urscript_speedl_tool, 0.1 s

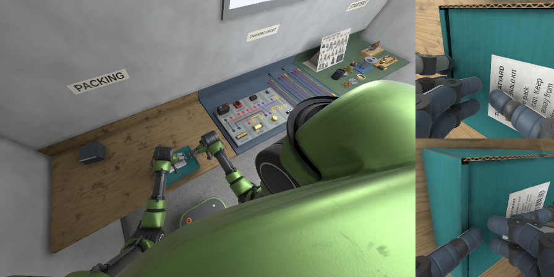R -96 822 344, -67 73 -17, -57 -64 -52, 5, tips 0 -10 145, 12 11 146, -12 11 147. L -160 820 321, 44 81 39, -75 57 -34, 7, tips 0 12 145, 12 -12 147, -12 -11 147. Base. Camera 920, 0 87 50, 100 0 0

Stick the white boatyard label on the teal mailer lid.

speedl(in_tool([0.000, 0.000, 0.000, 0.00, 0.00, 0.00]), a=5) # right
rq_move(217) # right
set_thumb([0.000, 0.000, 0.000]) # right
set_index([0.000, 0.000, 0.000]) # right
set_middle([0.000, 0.000, 0.000]) # right
speedl(in_tool([0.001, 0.098, -0.069, 0.00, 0.00, 0.00]), a=5) # left
rq_move(241) # left
set_thumb([0.000, 0.000, 0.000]) # left
set_index([0.000, 0.000, 0.000]) # left
set_middle([0.000, 0.000, 0.000]) # left
set_base([0.000, 0.000, 0.00])
